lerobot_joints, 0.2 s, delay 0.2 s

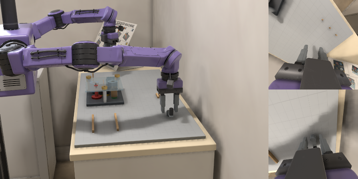R joints 100 34 66 54 -43 -96 -37, 649 -312 42, 0 0 -100, 99 -11 0, 42. L joints 108 56 82 101 -40 -116 -71, 505 256 144, 0 0 -100, -43 90 0, 39. Torso joints 672. Base. Camera 230 -1585 574, 20 93 -32, 98 -22 -2
{"right_j1.pos": 99.7, "right_j2.pos": 33.6, "right_j3.pos": 66.2, "right_j4.pos": 54.2, "right_j5.pos": -43.3, "right_j6.pos": -96.0, "right_j7.pos": -37.3, "right_grip.pos": 45, "left_j1.pos": 107.8, "left_j2.pos": 56.2, "left_j3.pos": 81.7, "left_j4.pos": 101.2, "left_j5.pos": -40.4, "left_j6.pos": -115.7, "left_j7.pos": -71.5, "left_grip.pos": 41, "t1.pos": 672.2, "forward.pos": 0.0, "left.pos": 0.0, "turn_left.pos": 0.0}

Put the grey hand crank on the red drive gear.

{"right_j1.pos": 98.7, "right_j2.pos": 33.5, "right_j3.pos": 65.8, "right_j4.pos": 54.2, "right_j5.pos": -44.1, "right_j6.pos": -94.2, "right_j7.pos": -38.0, "right_grip.pos": 45, "left_j1.pos": 107.8, "left_j2.pos": 56.3, "left_j3.pos": 81.7, "left_j4.pos": 101.2, "left_j5.pos": -40.4, "left_j6.pos": -115.7, "left_j7.pos": -71.5, "left_grip.pos": 41, "t1.pos": 672.2, "forward.pos": 0.0, "left.pos": 0.0, "turn_left.pos": 0.0}
